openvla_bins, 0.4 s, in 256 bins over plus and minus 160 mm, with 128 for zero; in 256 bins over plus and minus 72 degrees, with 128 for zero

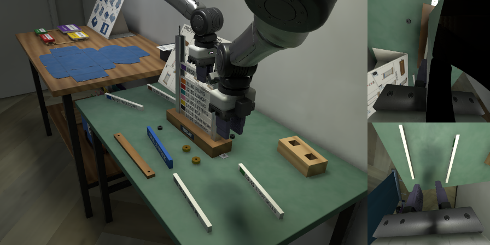R 110 16 773, -1 87 50, 85 -25 46, 30. L 66 -145 1027, -1 87 50, -85 25 -46, 11. Camera 1337, 1 -87 -50

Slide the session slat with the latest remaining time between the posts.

128 128 128 128 128 128 82 127 145 138 128 128 128 1
